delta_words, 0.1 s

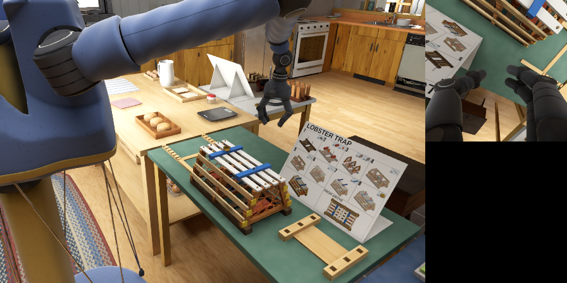R 263 537 1263, -3 100 1, -87 -4 49, 40, tips 0 -32 177, 15 30 178, -15 30 178. Camera 1575, 1 45 89, 100 -1 0

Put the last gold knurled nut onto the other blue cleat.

R right 34 down 1 away 21 ccw 17 open 1t500501500i500500500m500500500
